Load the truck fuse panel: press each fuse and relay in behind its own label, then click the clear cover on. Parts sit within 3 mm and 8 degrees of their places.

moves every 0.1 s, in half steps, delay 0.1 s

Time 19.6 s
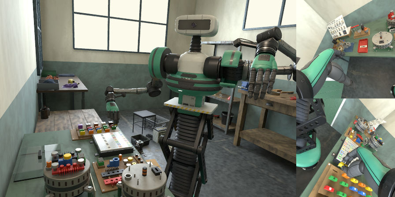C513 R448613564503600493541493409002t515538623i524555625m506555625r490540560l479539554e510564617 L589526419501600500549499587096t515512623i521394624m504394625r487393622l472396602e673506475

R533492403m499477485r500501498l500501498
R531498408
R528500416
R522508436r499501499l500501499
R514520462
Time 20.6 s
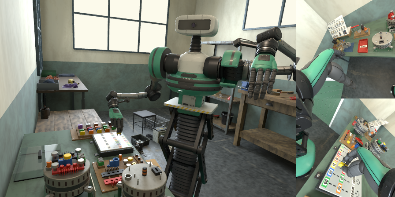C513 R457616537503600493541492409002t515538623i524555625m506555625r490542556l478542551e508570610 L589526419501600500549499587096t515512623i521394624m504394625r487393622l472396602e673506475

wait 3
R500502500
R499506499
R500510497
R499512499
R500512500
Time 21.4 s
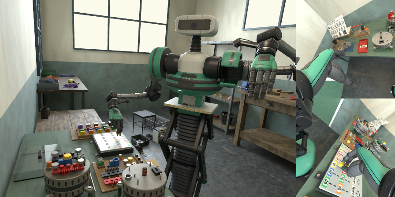C513 R457618537503600493541492409002t515538623i524555625m506555625r490542556l478542551e508570610 L589526419501600500549499587096t515512623i521394624m504394625r487393622l472396602e673506475

R500510500
R500508500
hold
hold
hold
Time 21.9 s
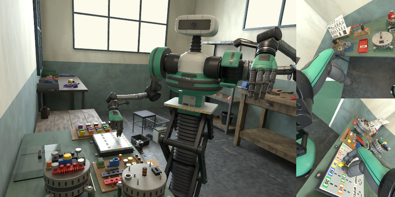C513 R457619537503600493541492409002t515538623i524555625m506555625r490542556l478542551e509570610 L589526419501600500549499587096t515512623i521394624m504394625r487393622l472396602e673506475

R500508500t509549464i493471483m498474482r500501500
R500514500t509549463
R500518500i493470482
R500518500
R500522500
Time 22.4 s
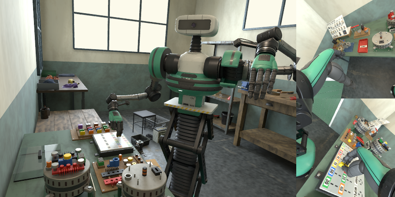C513 R457621537503600493541492409002t515539623i524555625m506555625r490543556l478542551e509570609 L589526419501600500549499587096t515512623i521394624m504394625r487393622l472396602e673506475

R500524500
R500522500t509550462i493471483
hold
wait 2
R500508500
R500502500t506541474i494477488m498479487
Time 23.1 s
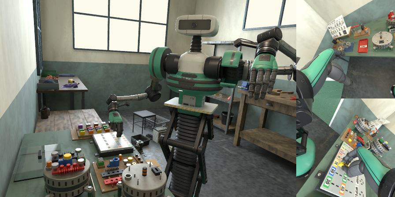C513 R457622537503600493541492409002t515539623i524555625m506555624r490543556l478542551e509571609 L589526419501600500549500587096t515512623i521394624m504394625r487393622l472396602e673506475

R500500500t502516494i498492497m499492496
Rt500499500i500501500m500501500
Rt500499500
Rt500499500i500502500m500501500
Rt500499500i500502500m500502500
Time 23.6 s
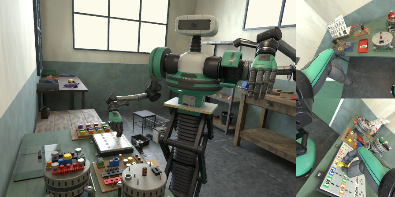C513 R457622537503600493541492409006t515536623i524557626m506557625r490543556l478542551e509570609 L589526419501600500549499587096t515512623i521394624m504394625r487393622l472396602e673506475

Rt500497500i500505500m500504500r500499501l500499501
Rt500496500m500505500r500499504
Rm500503500l501498505
Rt500498501i499501500r500499507l501499504
R500496500t500500501r500499505l501498504
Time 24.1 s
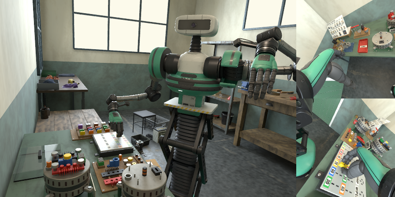C513 R457622537503600493541492409016t515532624i524562626m506562625r490542560l478540554e509570609 L589526419501600500549499587096t515512623i521394624m504394625r487393622l472396602e673506475

R499482501r500499505l500499505
R497466506r500500502
R488464531r500500502
R480470560
R470482585
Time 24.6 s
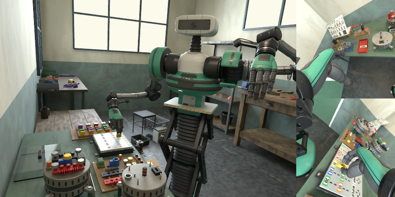C513 R456616539503600493541492409015t515532624i523562626m506562625r490541565l478539559e508569611 L589526419501600500549499587096t515512623i521394624m504394625r487393622l472396602e673506475

R463494598
R460500603
R461500602
R467504591
R472510575
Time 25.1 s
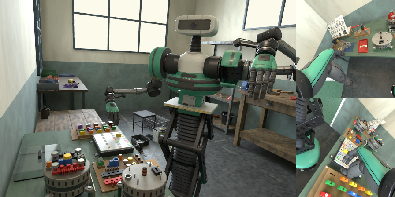C513 R447614564503600492541492409015t515532624i523562626m506562625r490541566l478539559e509563618 L589526419501600500549499587096t515512623i521394624m504394625r487393622l472396602e673506475

R481522548
R491532522
R498526504
R500512500
hold
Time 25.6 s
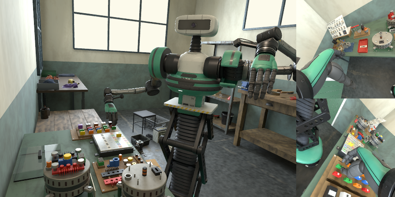C513 R444619576503600493541492409015t515532624i523562626m506562625r490541566l478539559e508562619 L589526419501600500549499587096t515512623i521394624m504394625r487393622l472396602e673506475

hold
R500500500
R500502500
hold
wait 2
R501508499
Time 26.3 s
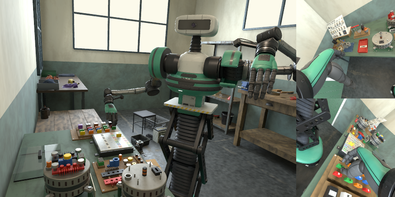C513 R444619576503600493541492409015t515532624i523562626m506562625r490541566l478539559e508562618 L589526419501600500549499587096t515512623i521394624m504394625r487393622l472396602e673506475

R501518499
R500524500
R500524500
R500516500
hold
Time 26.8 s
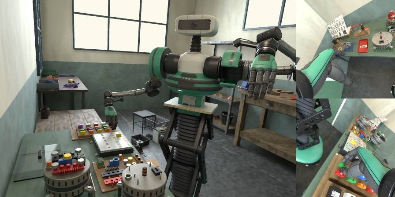C513 R444624576503600493541492409015t515532624i523562626m506562625r490541566l478539559e507563617 L589526419501600500549499587096t515512623i521394624m504394625r487393622l472396602e673506475

hold
Rt500503500i500497500m500498500
Rt500505500i500495500m500496500
Rt500505500i500495500m500496500
Rt500505500i500494500m500496500
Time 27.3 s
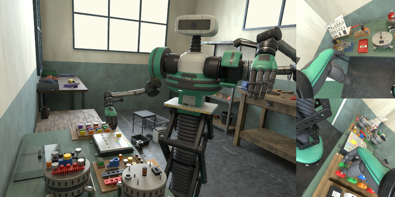C513 R444625576503600493541492409008t515536625i523558626m506559625r490541566l478539559e507563617 L589526419501600500549499587096t515512623i521394624m504394625r487393622l472396602e673506475

Ri500494500m500495500
Rt500502499i500498499m500499500
Rt502522491i498490495m499492495r500500499l501501499
Rt505540477i496481490m498483489r500500497l501500497
R500496500t508549466i494475486m498477485
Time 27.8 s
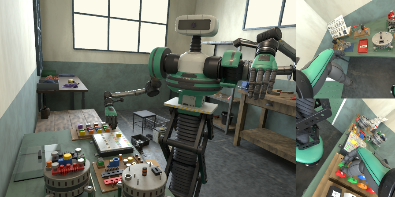C513 R444625576503600493541492409003t515538624i524556625m507557624r490541565l479539558e507563617 L589526419501600500549499587096t515512623i521394624m504394625r487393622l472396602e673506475

R500482500r500500497l501500497
R501464499i494474486m495477486r500500497l501501497
R503446492m497476485
R508438476500498500500t509546468r500500497l500500498
R519454444r500500497l500500498
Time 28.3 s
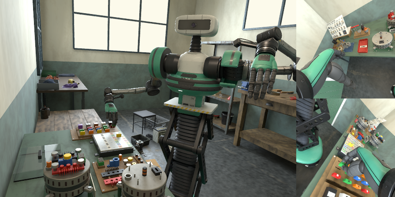C513 R444614573502600493541492409002t515539623i524556625m506557624r490540561l479540554e508561619 L589526419501600500549499587096t515512623i521394624m504394625r487393622l472396602e673506475

R528478416500500500500
R530494406r499501497l500501498
R525500413
R518514440
R510526469
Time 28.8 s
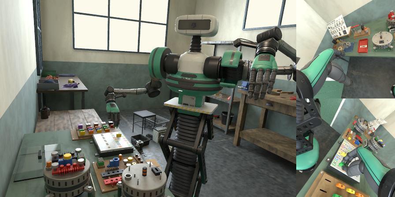C513 R450613554502600493541493409002t515539623i524556625m506557624r490541557l479541552e508564616 L589527419501600500549499587096t515512623i521394624m504394625r487393622l472396602e673506475

R505524490r500501499l500501499
hold
R500502500
hold
R500502500
hold
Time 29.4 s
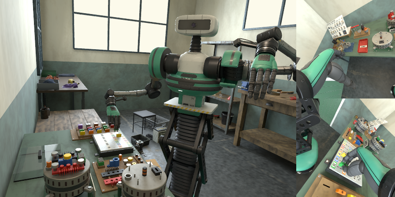C513 R451617551503600493541493409002t515539623i524556625m506557624r490542556l478542551e508566615 L589526419501600500549499587096t515512623i521394624m504394625r487393622l472396602e673506475

hold
hold
R499500501497502500500
R499504501494506500500
R499508501493506498500
R499510501496504498500
